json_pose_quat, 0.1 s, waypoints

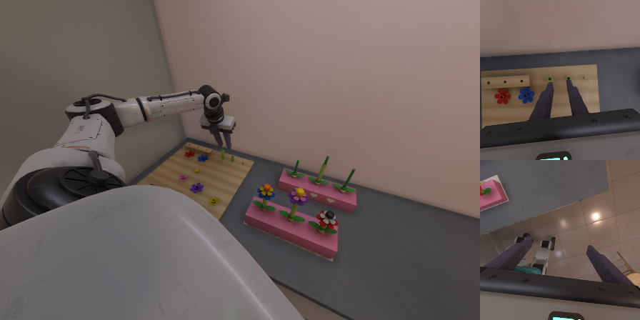R 365 -246 339, 0 0 -100, 0 -100 0, 128. L 469 602 116, 30 17 -94, 52 -86 1, 31. Base. Head 51 40. Camera 123 66 552, 48 60 -64, 78 -63 0
{"right": {"position": [0.365, -0.246, 0.339], "rotation": [0.001, -1.000, 0.001, 0.000], "gripper": 0.128}, "left": {"position": [0.469, 0.602, 0.116], "rotation": [0.042, -0.948, -0.265, -0.169], "gripper": 0.031}, "base": [0.000, 0.000, 0.000], "head": [0.891, 0.693]}

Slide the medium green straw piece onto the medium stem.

{"left": {"position": [0.463, 0.630, 0.092], "rotation": [0.048, -0.946, -0.274, -0.168]}, "base": [0.000, 0.000, 0.001], "head": [0.883, 0.694]}
